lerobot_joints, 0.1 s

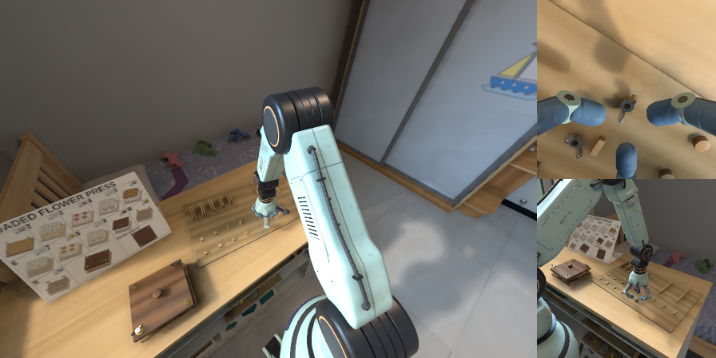R joints 15 36 114 5 24 -103, 416 -115 40, 0 0 -100, 11 99 0, 37, tips 0 -27 132, 23 13 133, -23 13 133. Torso joints 295. Base. Camera 36 161 751, 57 -43 -70, -60 -80 0
{"j1.pos": 14.8, "j2.pos": 36.1, "j3.pos": 114.4, "j4.pos": 4.5, "j5.pos": 23.6, "j6.pos": -102.6, "grip.pos": 26, "thumb_x.pos": 0.0, "thumb_y.pos": -27.1, "thumb_z.pos": 132.3, "index_x.pos": 23.1, "index_y.pos": 13.3, "index_z.pos": 132.9, "middle_x.pos": -22.9, "middle_y.pos": 13.1, "middle_z.pos": 132.6, "t1.pos": 295.5, "forward.pos": 0.0, "left.pos": 0.0, "turn_left.pos": 0.0}

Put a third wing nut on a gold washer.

{"j1.pos": 14.6, "j2.pos": 38.2, "j3.pos": 113.9, "j4.pos": 4.8, "j5.pos": 22.0, "j6.pos": -103.3, "grip.pos": 26, "thumb_x.pos": 0.0, "thumb_y.pos": -26.9, "thumb_z.pos": 132.2, "index_x.pos": 23.8, "index_y.pos": 13.4, "index_z.pos": 132.5, "middle_x.pos": -22.2, "middle_y.pos": 13.4, "middle_z.pos": 132.5, "t1.pos": 295.5, "forward.pos": 0.1, "left.pos": 0.0, "turn_left.pos": 0.0}
